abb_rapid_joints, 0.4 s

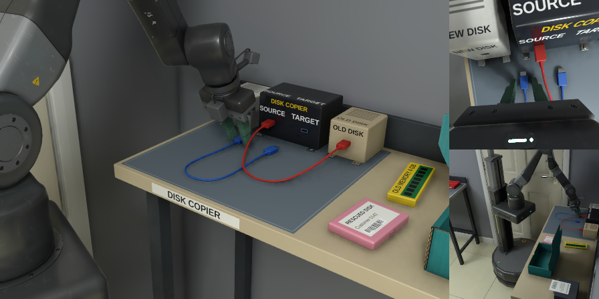R joints -26 45 100 -17 14 26, 569 167 15, 36 10 -93, 27 -96 0, 32. Torso joints 464. Camera -3 -680 454, 49 77 -42, 85 -53 0
MoveAbsJ [-26.5,44.6,100.3,-16.8,14.1,26.3], vmax, fine, tool0;
g_MoveTo 31.8;
Set_torso [464.3];

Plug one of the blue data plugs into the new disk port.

MoveAbsJ [-26.4,44.7,100.3,-16.7,14.1,26.2], vmax, fine, tool0;
g_MoveTo 1.6;
